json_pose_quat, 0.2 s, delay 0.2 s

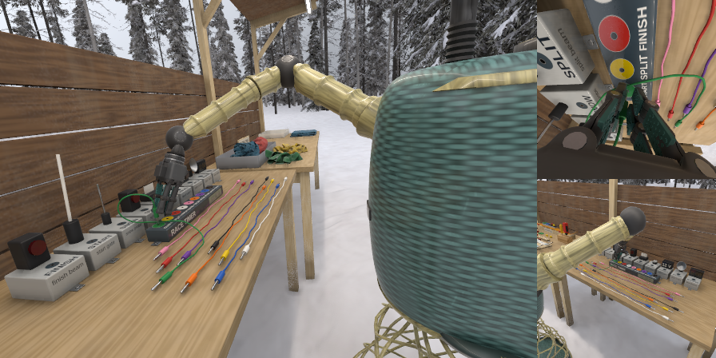R 810 -73 90, 16 44 -88, -94 35 0, 12. Base. Camera 251 591 368, 28 -92 -26, -96 -26 -9
{"arm": {"position": [0.810, -0.073, 0.090], "rotation": [0.197, -0.554, 0.797, 0.139], "gripper": 0.012}, "base": [0.000, 0.000, 0.000]}

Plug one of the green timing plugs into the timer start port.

{"arm": {"position": [0.810, -0.073, 0.085], "rotation": [0.197, -0.554, 0.797, 0.138], "gripper": 0.000}}
